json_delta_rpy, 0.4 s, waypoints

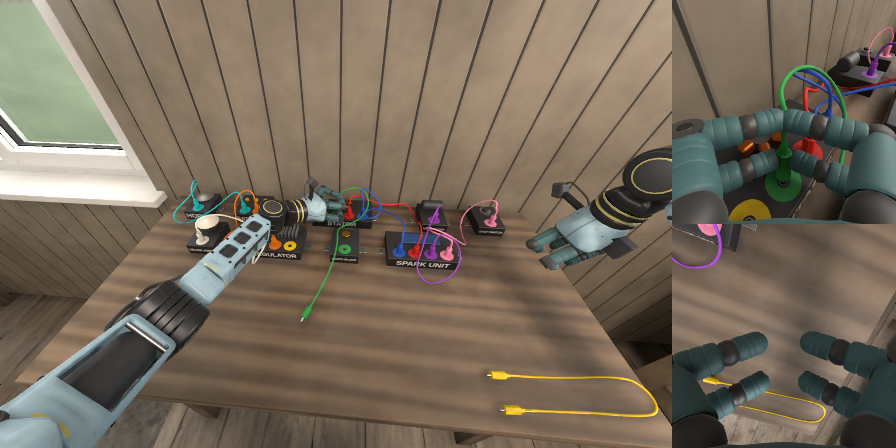R 484 -378 144, 16 6 -98, 34 -94 -1, 22, tips 19 -19 109, 19 19 109, -19 19 109, -19 -20 109. L 728 35 76, 62 -76 -19, -78 -63 0, 0, tips 19 4 107, 19 -5 107, -19 -11 107, -19 11 106. Base. Camera 137 5 527, 73 6 -68, 8 -100 0

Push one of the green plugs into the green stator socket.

{"right": {"position": {"x": -0.1, "y": 0.1, "z": 0.1}, "index": {"index_x": 0.0, "index_y": -0.1, "index_z": 0.1}, "middle": {"middle_x": 0.0, "middle_y": -0.2, "middle_z": -0.1}, "ring": {"ring_x": 0.0, "ring_y": 0.5, "ring_z": 0.5}}, "left": {"position": {"x": -1.9, "y": 2.3, "z": -8.9}, "rotation": {"roll": 0.0, "pitch": 0.1, "yaw": 0.0}, "thumb": {"thumb_x": 0.0, "thumb_y": -14.1, "thumb_z": -13.1}, "index": {"index_x": 0.0, "index_y": 19.9, "index_z": -22.2}, "middle": {"middle_x": 0.0, "middle_y": 21.0, "middle_z": -21.1}, "ring": {"ring_x": 0.0, "ring_y": -20.0, "ring_z": -19.7}}}
